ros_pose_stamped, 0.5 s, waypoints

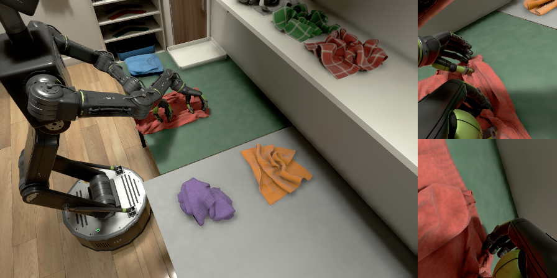R 615 -70 823, 0 -53 -85, 100 -3 2, 40, tips 15 19 124, 21 75 125, 4 74 125, -13 75 122, -28 77 109. L 435 -67 826, -1 -25 -97, -100 7 -1, 18, tips 15 -35 123, 21 -69 125, 4 -67 125, -13 -65 121, -28 -67 109. Base. Camera 224 -1034 1803, 28 59 -76, 91 -42 0
right_pose: {position: {x: 0.6155, y: -0.0700, z: 0.8227}, orientation: {x: 0.693, y: 0.666, z: -0.193, w: 0.200}}
right_gripper: {position: 0.0403}
right_thumb: {thumb_x: 0.0151, thumb_y: 0.0191, thumb_z: 0.1242}
right_index: {index_x: 0.0209, index_y: 0.0746, index_z: 0.1252}
right_middle: {middle_x: 0.0040, middle_y: 0.0742, middle_z: 0.1253}
right_ring: {ring_x: -0.0125, ring_y: 0.0752, ring_z: 0.1219}
right_little: {little_x: -0.0275, little_y: 0.0771, little_z: 0.1094}
left_pose: {position: {x: 0.4348, y: -0.0670, z: 0.8256}, orientation: {x: 0.674, y: -0.727, z: 0.090, w: 0.091}}
left_gripper: {position: 0.0184}
left_thumb: {thumb_x: 0.0152, thumb_y: -0.0348, thumb_z: 0.1231}
left_index: {index_x: 0.0210, index_y: -0.0692, index_z: 0.1251}
left_middle: {middle_x: 0.0040, middle_y: -0.0673, middle_z: 0.1246}
left_ring: {ring_x: -0.0129, ring_y: -0.0648, ring_z: 0.1213}
left_little: {little_x: -0.0277, little_y: -0.0665, little_z: 0.1095}
base: {forward: 0.0000, left: 0.0000, turn_left: 0.000}

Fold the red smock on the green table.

right_pose: {position: {x: 0.6154, y: -0.0698, z: 0.8226}, orientation: {x: 0.693, y: 0.666, z: -0.193, w: 0.201}}
right_gripper: {position: 0.0408}
right_thumb: {thumb_x: 0.0153, thumb_y: 0.0191, thumb_z: 0.1246}
right_index: {index_x: 0.0211, index_y: 0.0741, index_z: 0.1252}
right_middle: {middle_x: 0.0041, middle_y: 0.0743, middle_z: 0.1258}
right_ring: {ring_x: -0.0125, ring_y: 0.0753, ring_z: 0.1218}
right_little: {little_x: -0.0275, little_y: 0.0772, little_z: 0.1094}
left_pose: {position: {x: 0.4350, y: -0.0679, z: 0.8241}, orientation: {x: 0.674, y: -0.727, z: 0.089, w: 0.091}}
left_gripper: {position: 0.0211}
left_thumb: {thumb_x: 0.0153, thumb_y: -0.0333, thumb_z: 0.1237}
left_index: {index_x: 0.0210, index_y: -0.0696, index_z: 0.1251}
left_middle: {middle_x: 0.0040, middle_y: -0.0674, middle_z: 0.1247}
left_ring: {ring_x: -0.0129, ring_y: -0.0650, ring_z: 0.1213}
left_little: {little_x: -0.0276, little_y: -0.0659, little_z: 0.1095}
base: {forward: 0.0001, left: 0.0000, turn_left: 0.000}
